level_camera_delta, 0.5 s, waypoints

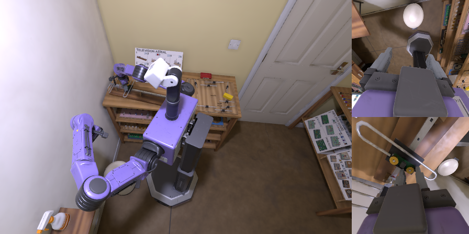R -363 1133 1033, 0 100 0, 55 0 -84, 29. L -380 911 421, 0 100 0, 41 0 91, 94. Base. Camera 1233, 5 83 55, 100 -6 0

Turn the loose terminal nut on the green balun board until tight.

R506499496500402500500 L500500500 B500500500
